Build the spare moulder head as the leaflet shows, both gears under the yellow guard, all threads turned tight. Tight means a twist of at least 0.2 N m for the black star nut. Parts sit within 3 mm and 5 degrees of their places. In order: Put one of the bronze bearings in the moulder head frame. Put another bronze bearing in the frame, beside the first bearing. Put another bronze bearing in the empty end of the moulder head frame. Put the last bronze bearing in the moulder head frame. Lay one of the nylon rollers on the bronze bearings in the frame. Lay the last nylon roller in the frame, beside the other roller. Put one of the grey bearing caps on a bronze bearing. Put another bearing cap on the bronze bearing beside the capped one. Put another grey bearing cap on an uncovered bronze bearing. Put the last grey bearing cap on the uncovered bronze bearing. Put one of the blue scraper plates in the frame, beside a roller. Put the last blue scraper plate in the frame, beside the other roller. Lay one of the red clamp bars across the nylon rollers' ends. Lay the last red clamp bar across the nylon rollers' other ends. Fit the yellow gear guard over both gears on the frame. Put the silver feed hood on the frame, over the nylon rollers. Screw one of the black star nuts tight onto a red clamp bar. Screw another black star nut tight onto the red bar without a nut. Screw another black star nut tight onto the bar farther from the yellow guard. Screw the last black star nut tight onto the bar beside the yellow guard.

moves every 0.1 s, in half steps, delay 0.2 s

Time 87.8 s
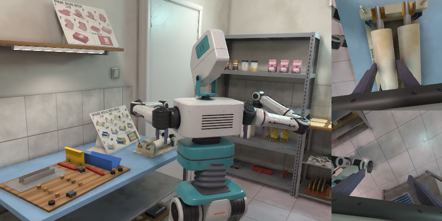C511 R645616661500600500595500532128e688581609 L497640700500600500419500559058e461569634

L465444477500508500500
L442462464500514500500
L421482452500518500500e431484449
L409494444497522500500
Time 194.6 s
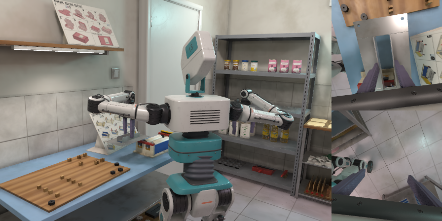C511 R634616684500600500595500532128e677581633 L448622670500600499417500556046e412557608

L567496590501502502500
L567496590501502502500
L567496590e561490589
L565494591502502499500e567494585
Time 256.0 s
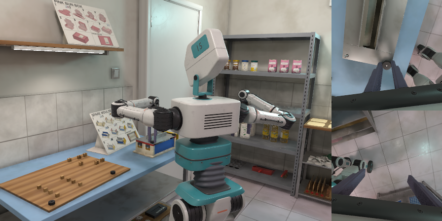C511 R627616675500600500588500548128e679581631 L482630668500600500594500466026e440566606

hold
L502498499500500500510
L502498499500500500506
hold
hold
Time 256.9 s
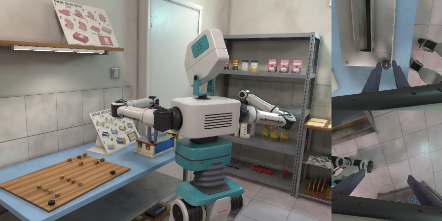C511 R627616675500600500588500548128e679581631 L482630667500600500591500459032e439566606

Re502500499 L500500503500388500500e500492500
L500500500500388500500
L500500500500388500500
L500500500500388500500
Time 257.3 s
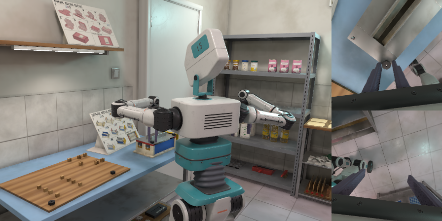C511 R627616675500600500588500548128e679581631 L482630668500600500592500540032e440565606

L498500501500388500500
L500500500502390499500
L500500500502390499500
L500500500500388500500
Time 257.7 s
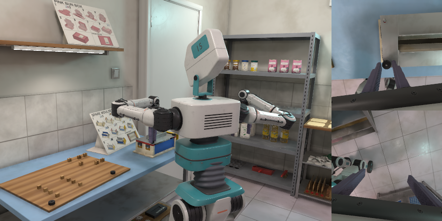C511 R627616675500600500588500548128e679581631 L482630668500600500541500591032e440565606

L500500500500388500500
L500500500500388500500e500494500
L500500500500388500500
L500500500500388500500
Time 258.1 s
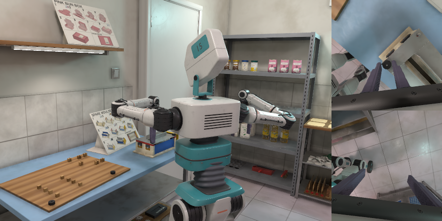C511 R627616675500600500588500548128e679581631 L482630667500600500460500592032e440565606

L500500500500388500500
L500500500500390500500
L500500500500390500500e500494500
Re500506503 L500500500500388500500
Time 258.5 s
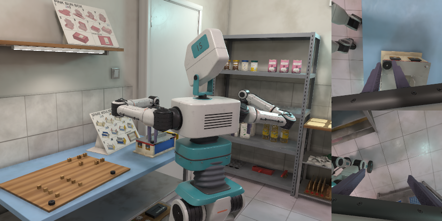C511 R627616675500600500588500548128e679580631 L482630667500600500405500532032e440565606

L500498500500388500500
L500500500500388500500e500496500
L500498500500388500500
L500500500500388500500
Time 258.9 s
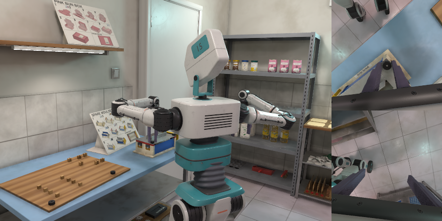C511 R627616675500600500588500548128e679581631 L482630667500600500413500451032e440565606

L500502500500388500500
L500502500500390500500
L500500500500390500500e502488499
Re500506503 L500500500500388500500
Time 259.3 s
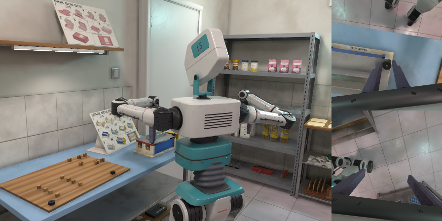C511 R627616675500600500588500548128e679580631 L482630668500600500478500402032e440564606

L500498500500396500500e501496502
L500498500500434500500
hold
hold
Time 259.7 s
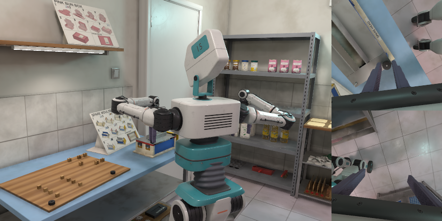C511 R627616675500600500588500548128e679581632 L482630667500600500560500420032e440562606

hold
L500500500500500500481
hold
hold
hold
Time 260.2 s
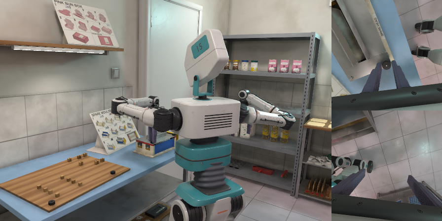C511 R627616675500600500588500548128e679581632 L482630668500600500564500423032e440562606

hold
hold
L502500499500526500500
L502500499500570500500
L502500499500600500500
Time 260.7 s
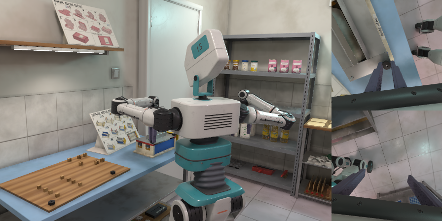C511 R627616675500600500588500548128e679581632 L482630668500600500562500422024e440562606

L502500499500610500500
L500500500500612500500
L500500500500612500500
L500500500500612500500
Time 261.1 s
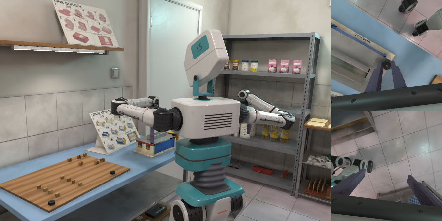C511 R627616675500600500588500548128e679581632 L482630668500600500494500400024e439563606

L500500500500612500500
L500500500500612500500
L500500500500612500500
L501500502500610500500
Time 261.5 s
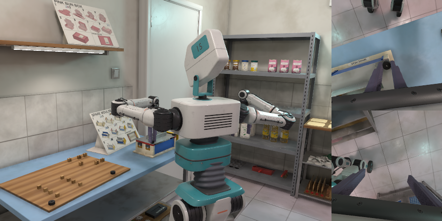C511 R627616675500600500588500548128e679581632 L482630667500600500422500438024e439564606

L501500502500610500500
L503500500500612500500e501498502
L503500500500612500500
L503500500500612500500
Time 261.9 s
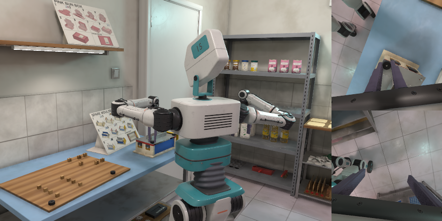C511 R627616675500600500588500548128e679581632 L482630667500600500401500516024e440565606

L503498500500612500500
L503498500500612500500
L503498500500612500500
L503498500500612500500
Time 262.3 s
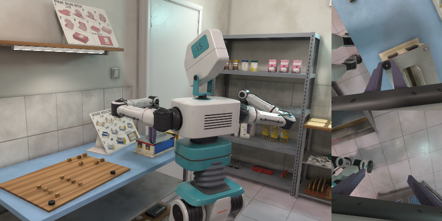C511 R627616675500600500588500548128e679581631 L482630667500600500454500589024e440565606

L503498500500612500500
L503498500500612500500
L503498500499612498500
L503498500500612500500
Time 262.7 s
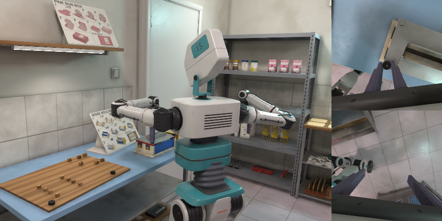C511 R627616675500600500588500548128e679581631 L482630668500600500535500594024e439566606

L502498499500612500500
L502498499500612500500
L502498499500612500500
L502498499500612500500
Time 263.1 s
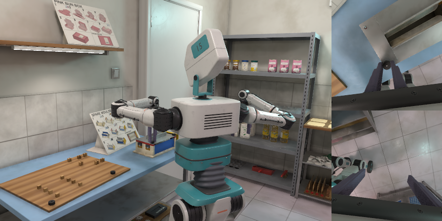C511 R627616675500600500588500548128e679581631 L482630668500600500589500546024e439566606

L502498499500612500500
L502498499500588500500e502494503
L502498499500542500500
hold
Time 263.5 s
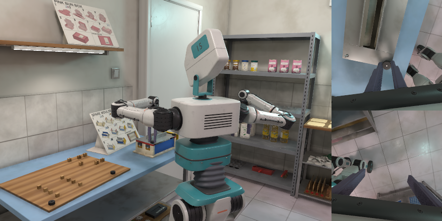C511 R627616675500600500588500548128e679581631 L482630668500600500592500461024e439566606

hold
L502498499500500500500
L502498499500500500510
L502498499500500500508
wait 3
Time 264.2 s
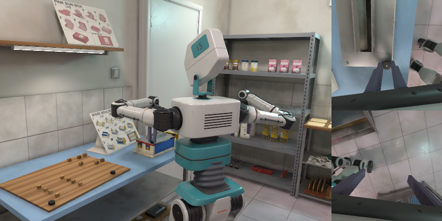C511 R627616675500600500588500548128e679581631 L482630668500600500590500457024e439566606

hold
L498500501500474500500
L500500500500430500500
L500500500500400500500
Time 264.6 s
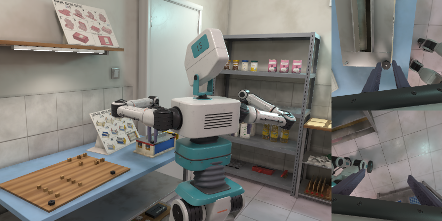C511 R627616675500600500588500548128e679581631 L482630667500600500590500457032e439566606

L500500500500390500500
L500500500500388500500
L500500500499388498500
Re501500502 L500500500499388498500e500494500
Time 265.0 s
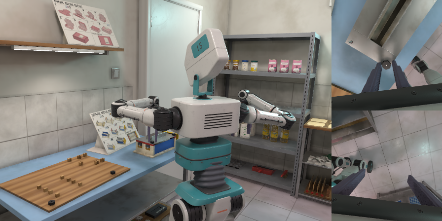C511 R627616675500600500588500548128e679581631 L482630668500600500598500520032e440566606

L500500500500388500500
L500500500500390500500
L500500500500390500500
L499500498500388500500
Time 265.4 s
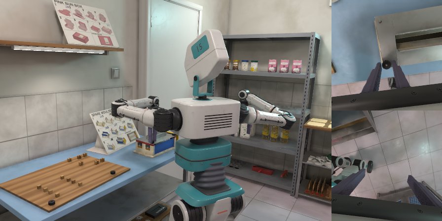C511 R627616675500600500588500548128e679581631 L482630668500600500550500586032e440565606

L500500500500388500500
L500500500500388500500
L500500500500388500500
L500500500500388500500
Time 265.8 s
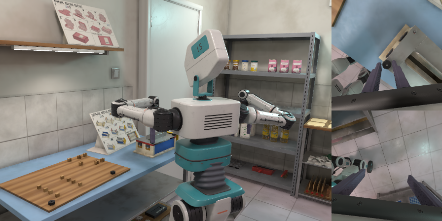C511 R627616675500600500588500548128e679581631 L482630667500600500470500595032e439565606

L500500500500388500500e500494500
L500500500500388500500
L500500500500390500500
L500502500500390500500
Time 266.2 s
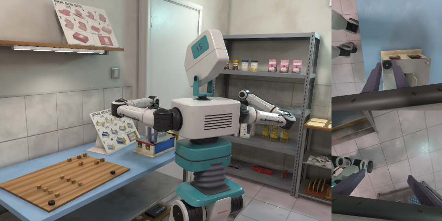C511 R627616675500600500588500548128e679580631 L482630668500600500409500542032e440565606

L500500500500388500500
L500500500500388500500
L500500500500388500500e501494502
Re498506504 L500500500500388500500
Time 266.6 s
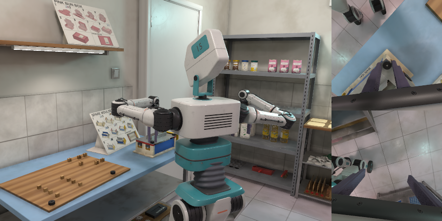C511 R627616675500600500588500548128e679580631 L482630668500600500408500461032e440564606

L500500500500388500500
L500500500500390500500
L498498501500390500500e501490502
L500500500500388500500
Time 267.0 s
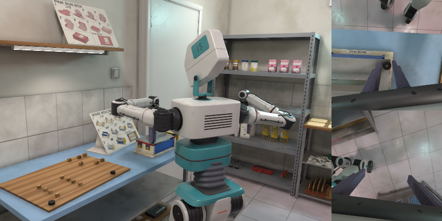C511 R627616675500600500588500548128e679581632 L482630667500600500468500405032e440564606

L500500500500388500500
L500502500498414501500
L500500500498458501500
L500498500500488500500
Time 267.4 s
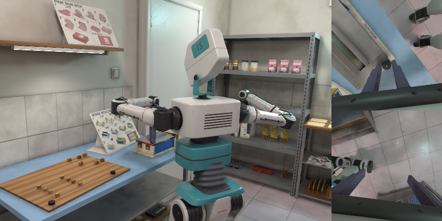C511 R627616675500600500588500548128e679580631 L482630667500600500548500412032e439563606

hold
L500500500
L500500500500502500481
hold
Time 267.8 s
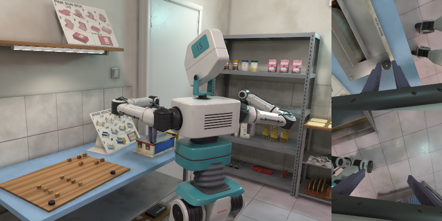C511 R627616675500600500588500548128e679580631 L482630668500600500564500423032e440563606

hold
hold
hold
hold
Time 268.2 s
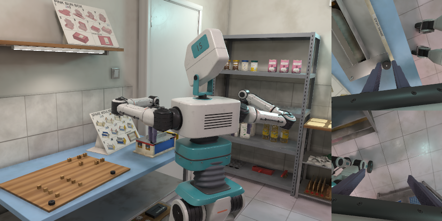C511 R627616675500600500588500548128e679580631 L482630668500600500564500423026e440563606

L502500499500524500500
L502500499500568500500
L502500499500600500500
L500500500500610500500
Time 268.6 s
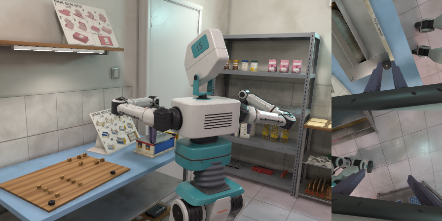C511 R627616675500600500588500548128e679580631 L482630668500600500558500419026e440563606

L500500500500612500500
L500500500500612500500
L500500500500612500500
L500500500500612500500
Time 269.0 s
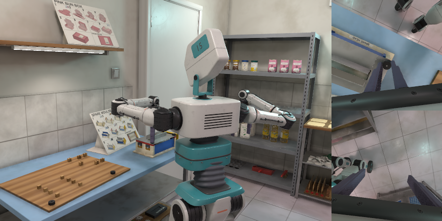C511 R627616675500600500588500548128e679580631 L482630668500600500484500401026e440564606

L500500500500612500500
L500500500500612500500
L501500502500612500500
L501500502500612500500
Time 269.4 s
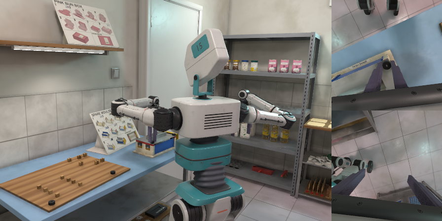C511 R627616675500600500588500548128e679580631 L482630667500600500416500446026e439564606

L501500502500612500500
L501500502500612500500e501496502
Re500506503 L503500500500612500500
L503500500500612500500
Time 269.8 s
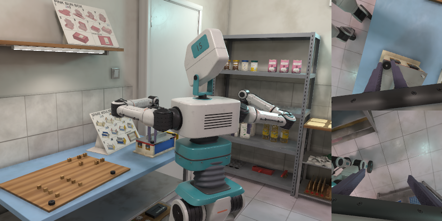C511 R627616675500600500588500548128e679580631 L482630667500600500407500536026e439565606

L503500500500612500500
L503500500502614499500e499494498
L503500500502614499500
L503500500500612500500
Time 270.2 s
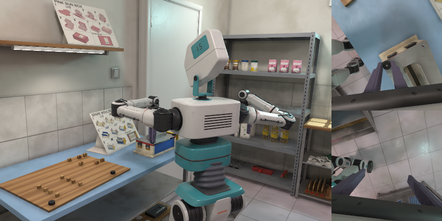C511 R627616675500600500588500548128e679581632 L482630667500600500454500589026e440565606

L503500500500612500500
L503500500500614500500
L500500500500614500500
L500500500500612500500
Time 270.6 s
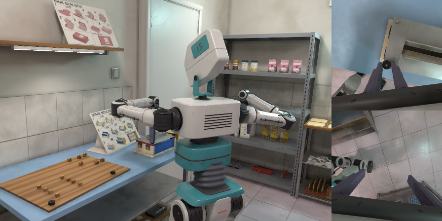C511 R627616675500600500588500548128e679581632 L482630668500600500535500594025e440565606

L501500502500588500500
L501500502500546500500
hold
hold
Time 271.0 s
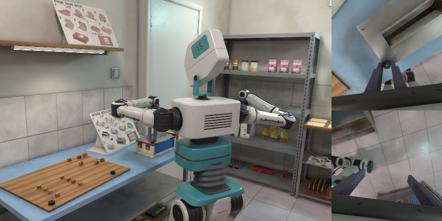C511 R627616675500600500588500548128e679581632 L482630667500600500591500540024e440566606

L501500502500548500500
L501500502500586500500
L501500502502566499500
L501500502502528499500
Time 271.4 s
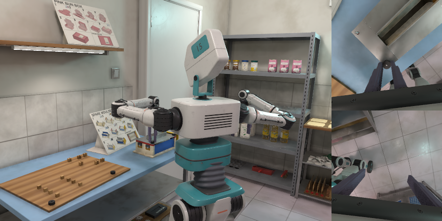C511 R627616675500600500588500548128e679581632 L482630667500600499596500526024e440566606

hold
hold
L501500502500504500511
L501500502500502500500
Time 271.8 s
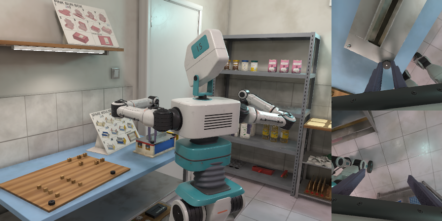C511 R627616675500600500588500548128e679581632 L482630667500600500600500498024e439566606

hold
hold
L500500500
hold
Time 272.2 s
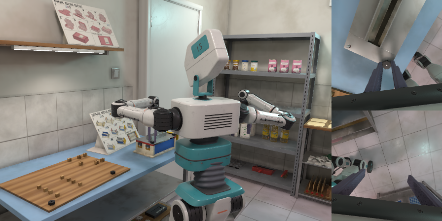C511 R627616675500600500588500548128e679581631 L482630668500600500600500497034e440566606

L499502498
L500514500
L500522500
L500496500
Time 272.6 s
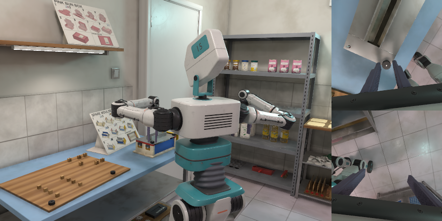C511 R627616675500600500588500548128e679581632 L482630668500600500600500497035e440566606

L498462497500498500500
L487440487500488500500
L475440474500474500500
L463462458500458500500
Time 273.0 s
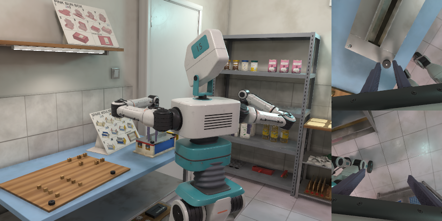C511 R627616675500600500588500548128e679581632 L482627667500600500600500499035e439566606

L452488444500444500500
L446512433499436498500e456498426
L446524426499432498500e457504417
L446528423498430501500
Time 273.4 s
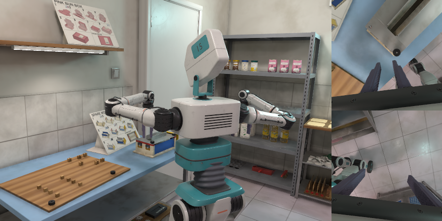C511 R627616675500600500588500548128e679581631 L473621657500600501594500533035e433562597

L448530422498428501500
L449530421499428498500
L451530419499428498500
L452528421497430500500
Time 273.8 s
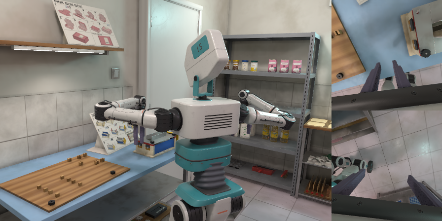C511 R627616675500600500588500548128e679581632 L461627640500600501565500576035e424564578

L453528422498430501500
L454528424500428500500
L456526426500428500500
L457526427497430500500
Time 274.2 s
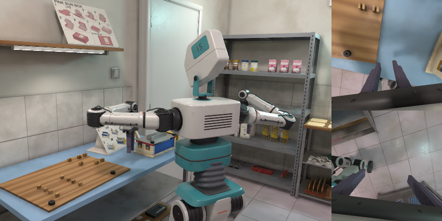C511 R627616675500600500588500548128e679581632 L451633623500600501516500599035e421567556

L460526428497430500500
L461524432500428500500
L463522432500430500500
L466522436500430500500
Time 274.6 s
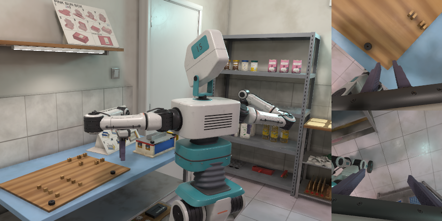C511 R627616675500600500588500548128e679581632 L441639605500600500457500590035e425569532

L469520440498434501500
L476516453498446501500
L484512467500458500500
L492506483500476500500
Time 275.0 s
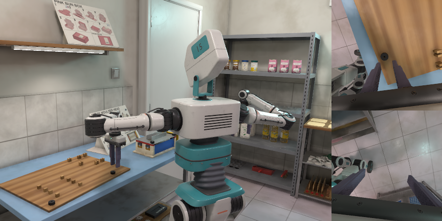C511 R627616675500600500588500548128e679581632 L434644593500600500420500560035e431568518

L498502494
hold
hold
L500510500500492500500
L497520500500484500500
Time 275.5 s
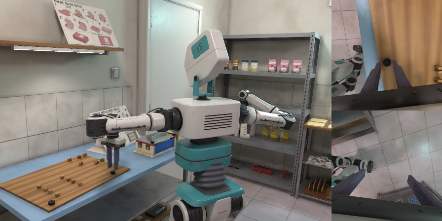C511 R627616675500600500588500548128e679581632 L433645590500600500414500551035e432567516

L498526501500486500500
L498526501500492500500
L500518500
hold
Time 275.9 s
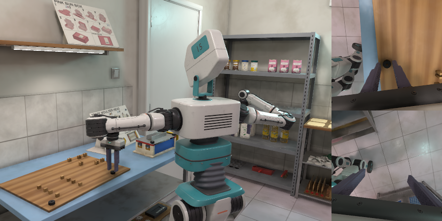C511 R627616675500600500588500548128e679581632 L433648590500600500410500544035e432568516

hold
hold
L500500500500500500465
hold
hold
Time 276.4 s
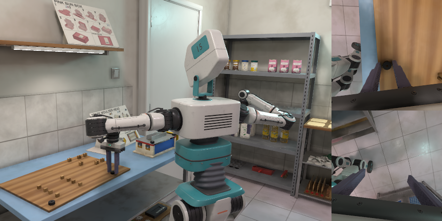C511 R627616675500600500588500548128e679581632 L433650590500600500410500543035e432568517

hold
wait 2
L500510500
L500530500
hold
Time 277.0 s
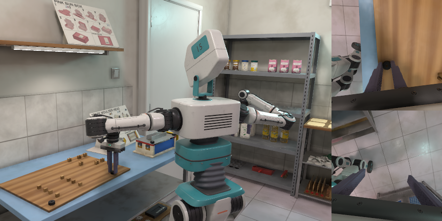C511 R627616675500600500588500548128e679581632 L433650590500600500410500543024e432568517

L499506498
L501476504500492500500
L504448515500480500500
L511444527500464500500
